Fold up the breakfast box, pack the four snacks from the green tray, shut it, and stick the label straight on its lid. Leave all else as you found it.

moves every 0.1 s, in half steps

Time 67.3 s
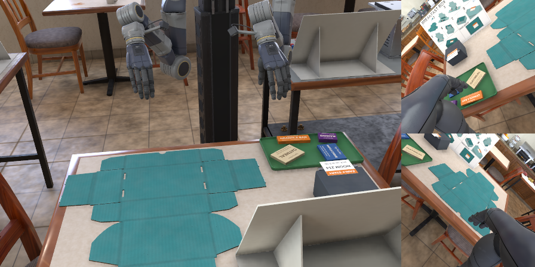C530 R450632553500600500527500404096t515488623i521606624m504606625r487607622l472604602e469638617 L546632545500600500473500596096t515512623i521394624m504394625r487393622l472396602e567634621

R501498502 L501498502
B500497499
B499488496
B497477491
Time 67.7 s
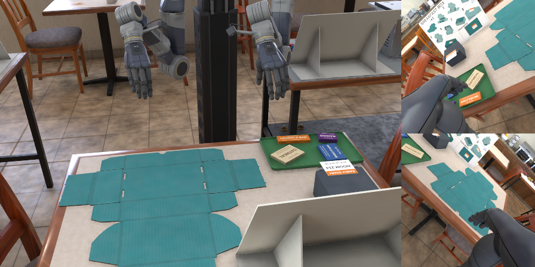C530 R448631553500600500526500403096t515488623i521606624m504606625r487607622l472604602e467638617 L543632544499600500474500597096t515512623i521394624m504394625r487393622l472396602e564634620

B495466487
B494456484
B493448481
L496500502 B492443479
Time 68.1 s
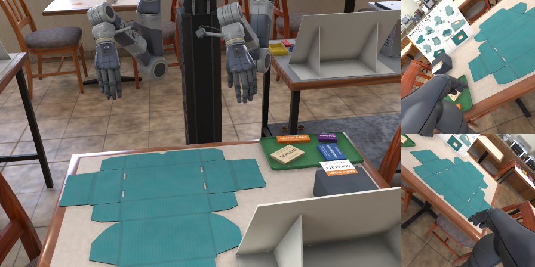C530 R425632554500600500522500402096t515488623i521606624m504606625r487607622l472604602e447638617 L520632541500600500478500598096t515512623i521394624m504394625r487393622l472396602e545634615

B491440478
B491440478
B491441479
B492445480
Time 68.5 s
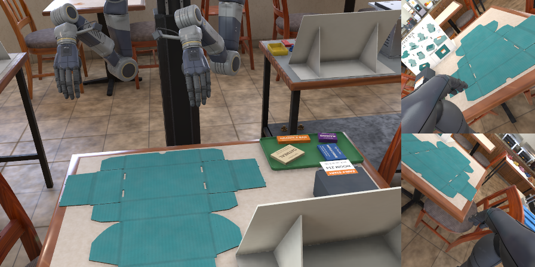C530 R389632558500600500515500401096t515488623i521606624m504606625r487607622l472604602e419638619 L482632538500600500485500599096t515512623i521394624m504394625r487393622l472396602e516634611

B494451482
B495460485
B496469488
B497480492
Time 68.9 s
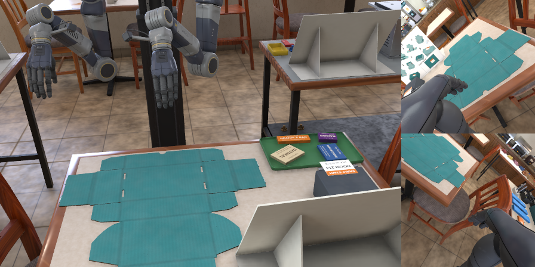C530 R369632562500600500510500401096t515488623i521606624m504606625r487607622l472604602e399638621 L461632537500600500490500599096t515512623i521394624m504394625r487393622l472396602e496634609

B499491497
hold
R505498502
hold
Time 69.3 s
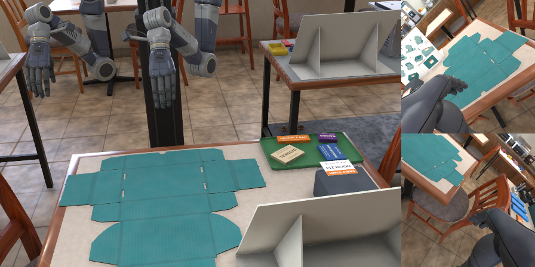C530 R368631562500600500510500401096t515488623i521606624m504606625r487607622l472604602e397638622 L461633537500600500490500599096t515512623i521394624m504394625r487393622l472396602e494634609

hold
hold
hold
hold
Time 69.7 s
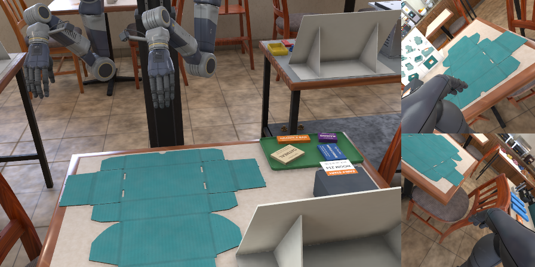C530 R368632562500600500510500400096t515488623i521606624m504606625r487607622l472604602e397638622 L460632538500600500490500599096t515512623i521394624m504394625r487393622l472396602e494634608

hold
R521488464t500507501i500493501m500492500r500493500l500495503 L526488477t500493501i500507501m500508500r500508500l500505503
R538478423503500501500t500512501i500488501m500488500r500488500l500491505 L547478452503500501500t500489501i500512501m500512500r500512500l500509505
R546476407504500500500t500512501i500487501m500488500r500488500 L556476440505500502500t500488501i500513501m500512500r500512500
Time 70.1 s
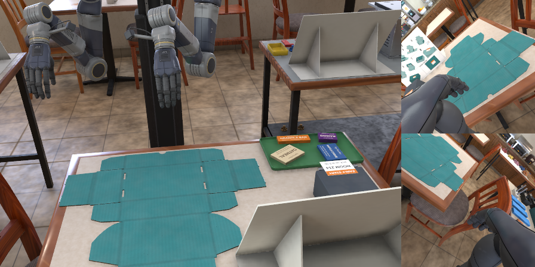C530 R373629551500600502510502401085t515497624i521596626m504597625r488598622l472598606e389637620 L466630531500600502490498599085t515504624i521404626m504403625r488402622l472402606e493633605

R546476407504500500500i500496500m500499500r500494500 L556476440i500505500m500501500r500506500
R546474409t500511501i500495501m500497500r500494500l501495502 L558474444503500501500t500488501i500505501m500503500r500506500l501505502
R547474411501500502500t500503500i500498500m500497500r500497500l501498501 L557474446t500497500i500502500m500504500r500503500l501502501
R547474411503500501500t500502500i500497500r500496500l500497501 L556474445503498501500t500498500i500503500m500505500r500504500l500503501
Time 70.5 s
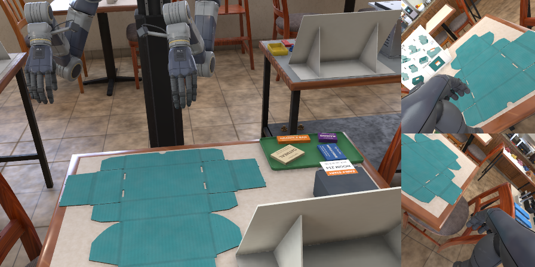C530 R382624531499600505510505401071t515506625i521590626m504593625r488591622l473593608e370630606 L479624518499600504490495599071t515494625i521410626m504408625r488409622l473407608e493628594

R546474409i500499499m500496500 L556474443t500500499i500498500m500501500
R546474407502500499500t500511500i500496500m500497500 L556474443502500499500t500484499i500506500m500504500r500501500
R546474409t500500499i500499500 L558474444503500501500t500501500i500501500m500502500
R547472411502500499500t500498500l501499500 L558474444503500501500t500493500i500505500m500504500
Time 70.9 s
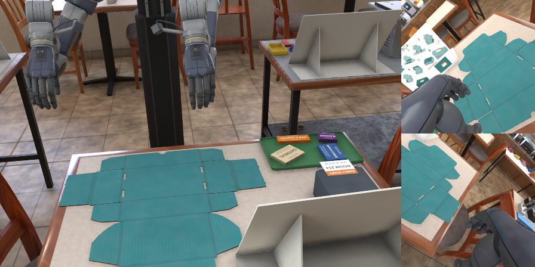C530 R392619511499600508510508401065t515509624i521588626m504590625r488590622l472592608e364620586 L491619504499600508490492599062t515489625i521413626m504411625r488410622l472408608e496621583

R546472409 L556474445503500501500t500509500i500498499m499500500l501501500
R545474410501500502500t500497500l501499501 L556474445m500499500
R545474410503500501500l500499501e520438423 L556474445502500499500m500499500l501501501
R545474410e526434427 L556476443502500499500i500499500l500501501
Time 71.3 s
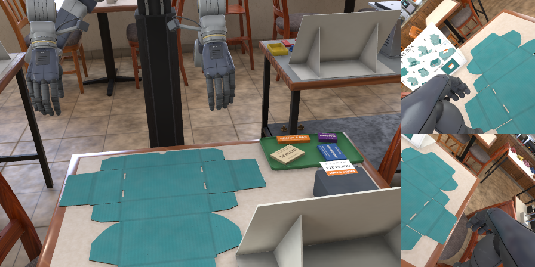C530 R401613491499599511511511401070t515504624i521589626m504590625r488590622l473591609e367607568 L503614492499599510490490599069t515495624i521411625m504411625r488410622l473409608e500611572

R545474410500500500500l500501500 L556476443503498501500
R545474410502500499500 L556474445503498501500l500499500
R545474410503500501500 L555474446
R544474413 L555474446500500500500
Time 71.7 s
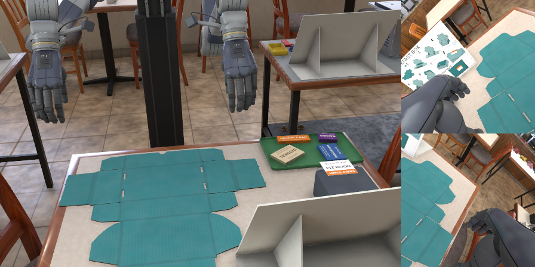C530 R411608470499599514511514402070t515504624i521589626m504590625r488590622l473591608e377592553 L515609479499599513489487599070t515496624i521411625m504411625r488410622l473409609e506598563

R541476419500500500500 L552476449503500501500
R525484450500500500500 L533484469
R509492484
hold
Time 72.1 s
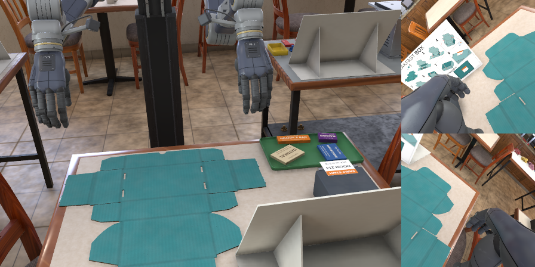C530 R416606461498599514511514402070t515504624i521589626m504590625r488590622l473591608e387580547 L521606472498599514489485598070t515496624i521411625m504411625r488410622l473409608e510588559

L496496505
hold
L501500502
hold
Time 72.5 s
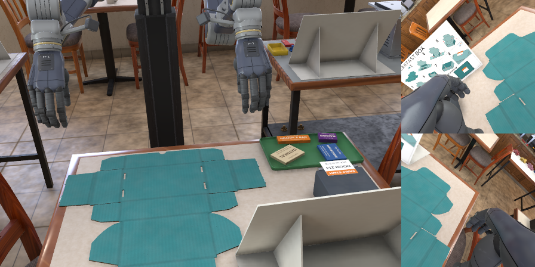C530 R416606461498599514511514402070t515504624i521589626m504590625r488590622l473591608e387581547 L520606473498599514489486598070t515496624i521411625m504411625r488410622l473409608e510588559

R500500504 L502498504
L501498506
hold
hold
hold
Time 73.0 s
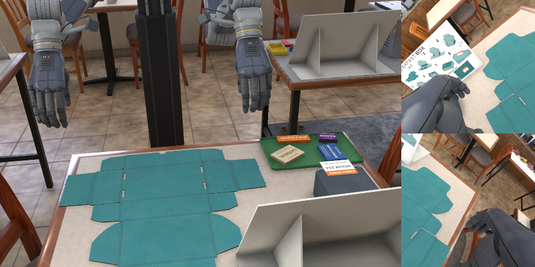C530 R415606461498599514511514402070t515504624i521589626m504590625r488590622l473591608e386581547 L521606473498599514489486598070t515496624i521411625m504411625r488410622l473409608e510588559

R502500504 L501502502
R502508504e506508499 L499510503e499506498
R500522504e506522499 L499522503e499520498
R499536503e506534499 L499534503e499532498
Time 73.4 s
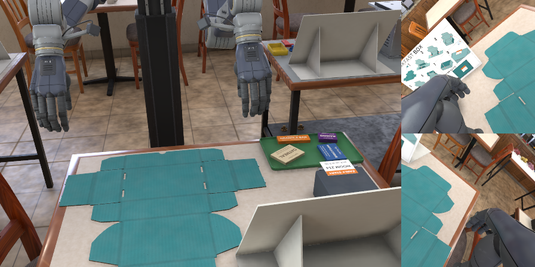C530 R416609461498599514511514402070t515504624i521589626m504590625r488590622l473591608e387584547 L520609473498599514489486598070t515496624i521411625m504411625r488410622l473409608e510591559

R501544502e504540500 L501544502e500540500
R501550502e504544500 L499550503e501544502
R499544503e504540500 L499544503e500542500
R500540504e504540498 L502542504e502540499
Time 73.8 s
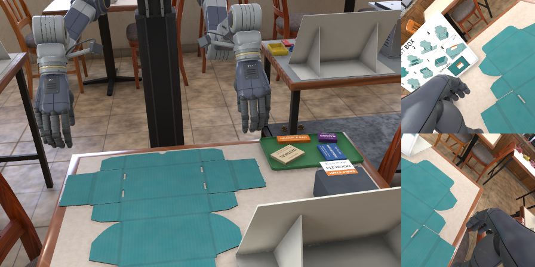C530 R416620461498599514511514402070t515504624i521589626m504590625r488590622l473591608e387594548 L520620473498599514489486598070t515496624i521411625m504411625r488410622l473409608e510601559

R500540504e504538498 L502540504e502538499
R499538503e504536498 L501536502e502536499
R499540503e504538498 L499538503e499538498
R500540504e504538498 L499540503e499540498
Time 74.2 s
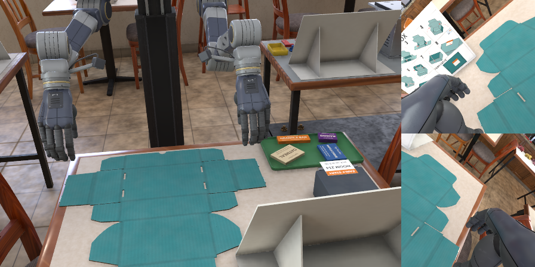C530 R415630461498599514511514402070t515504624i521589626m504590625r488590622l473591608e387603548 L521630473498599514489486598070t515496624i521411625m504411625r488410622l473409608e510610559

R502540504e504540498 L499542503e502540499
R501540502e505538497 L501540502e502540499
R501542502e506540499 L502544504e500542500
R499540503e504538498 L499540503e500538500
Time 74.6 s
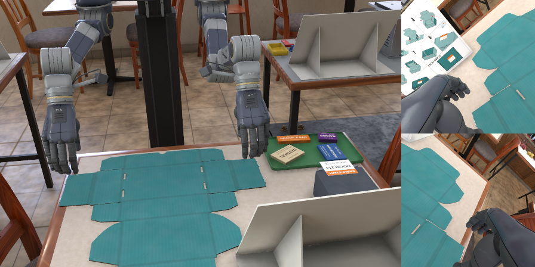C530 R416639461498599514511514402070t515504624i521589626m504590625r488590622l473591608e387612548 L521639473498599514489486598070t515496624i521411625m504411625r488410622l473409608e510619559

R499536503e504536498 L499536503e501536497
R499528503e504532495 L499528503e503532496
R502516504e505520497 L499516503e501520497
hold
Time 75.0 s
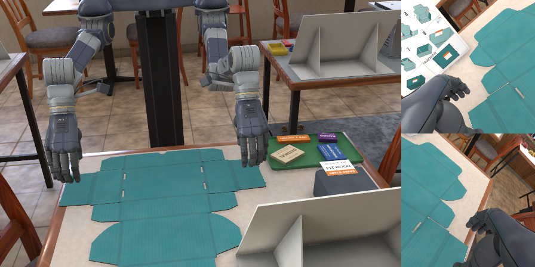C530 R416644461498599514511514402070t515504624i521589626m504590625r488590622l473591608e387620547 L520644473498599514489486598070t515496624i521411625m504411625r488410622l473409608e510627559

hold
hold
L501502502
hold
